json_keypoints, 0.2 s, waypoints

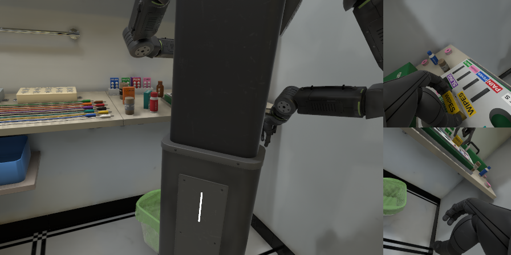R 259 -101 767, 0 0 -100, 91 42 0, 38, tips 13 14 104, 20 65 105, 6 65 105, -8 34 55, -18 33 50. L 521 192 868, -17 -12 -98, -71 70 3, 39, tips 14 -12 104, 20 -64 105, 5 -63 105, -9 -35 47, -18 -35 43. Base. Camera -613 -113 1107, 89 30 -35, 34 -94 7
{"right": {"points": [259.9, -100.8, 887.5, 233.1, -113.1, 767.6, 285.7, -88.5, 767.4], "thumb": [12.7, 14.0, 104.4], "index": [19.7, 64.8, 105.5], "middle": [5.5, 64.6, 105.4], "ring": [-8.3, 33.6, 55.4], "little": [-18.3, 33.2, 49.5]}, "left": {"points": [541.5, 207.1, 984.9, 500.4, 212.9, 868.5, 542.0, 171.6, 866.6], "thumb": [13.9, -12.3, 104.3], "index": [20.3, -63.6, 105.2], "middle": [5.1, -63.5, 105.2], "ring": [-8.6, -35.5, 46.8], "little": [-18.3, -34.7, 42.8]}, "base": [0.0, 0.0, 0.000]}

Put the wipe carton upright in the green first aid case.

{"right": {"points": [259.6, -100.8, 887.7, 232.6, -113.1, 767.8, 285.8, -88.3, 767.6], "thumb": [12.9, 13.8, 104.5], "index": [19.7, 64.6, 105.1], "middle": [5.5, 64.3, 105.4], "ring": [-8.4, 34.0, 55.2], "little": [-18.1, 33.2, 49.6]}, "left": {"points": [541.4, 207.2, 984.9, 505.5, 207.8, 868.3, 536.7, 177.0, 866.8], "thumb": [14.0, -25.3, 102.3], "index": [19.7, -57.8, 104.4], "middle": [5.5, -56.9, 103.3], "ring": [-8.6, -36.5, 46.8], "little": [-18.0, -34.7, 42.6]}}
